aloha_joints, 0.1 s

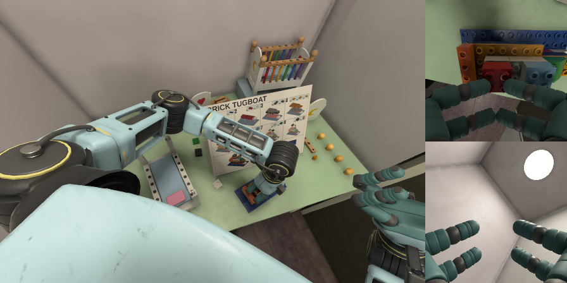R joints -29 10 7 137 -21 64 98, 298 -166 469, 16 50 85, -1 -86 51, 34, tips 19 -25 109, 19 25 109, -19 25 110, -19 -25 110. L joints 65 14 -94 101 -113 81 59, 335 -45 88, -5 -7 -100, 86 -51 0, 12, tips 19 15 109, 19 -13 108, -19 -8 105, -19 8 105. Torso joints 732. Base. Head 29 57. Camera 112 33 659, 47 26 -84, 48 -88 0
[1.132, 0.240, -1.637, 1.767, -1.974, 1.420, 1.024, 0.11, 0.019, 0.015, 0.109, 0.019, -0.013, 0.108, -0.019, -0.008, 0.105, -0.019, 0.008, 0.105, -0.499, 0.167, 0.114, 2.393, -0.375, 1.109, 1.703, 0.30, 0.019, -0.025, 0.109, 0.019, 0.025, 0.109, -0.019, 0.025, 0.110, -0.019, -0.025, 0.110, 0.732, 0.000, 0.000, 0.000, 0.499, 1.000]

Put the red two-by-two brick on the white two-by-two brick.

[1.130, 0.249, -1.638, 1.772, -1.973, 1.417, 1.021, 0.00, 0.019, 0.010, 0.106, 0.019, -0.006, 0.104, -0.019, -0.007, 0.105, -0.019, 0.007, 0.105, -0.498, 0.167, 0.113, 2.393, -0.375, 1.108, 1.704, 0.30, 0.019, -0.025, 0.110, 0.019, 0.025, 0.110, -0.019, 0.025, 0.110, -0.019, -0.025, 0.110, 0.731, 0.000, 0.000, 0.000, 0.499, 1.000]
